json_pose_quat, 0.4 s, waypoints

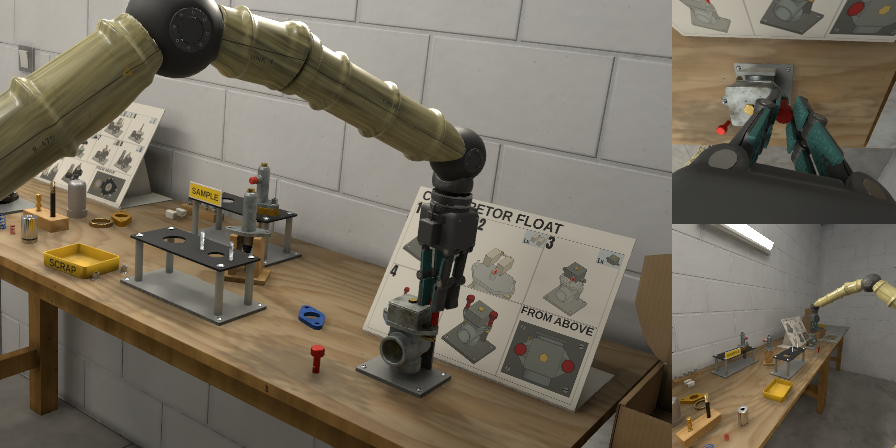R 939 -252 158, 0 0 -100, 6 -100 0, 19. Base. Camera 112 -1135 595, 55 79 -27, 83 -55 9
{"arm": {"position": [0.939, -0.252, 0.158], "rotation": [0.000, -1.000, -0.031, -0.002], "gripper": 0.019}, "base": [0.000, 0.000, 0.000]}

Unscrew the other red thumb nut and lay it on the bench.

{"arm": {"position": [0.939, -0.253, 0.158], "rotation": [0.001, -0.992, -0.123, -0.002], "gripper": 0.010}}
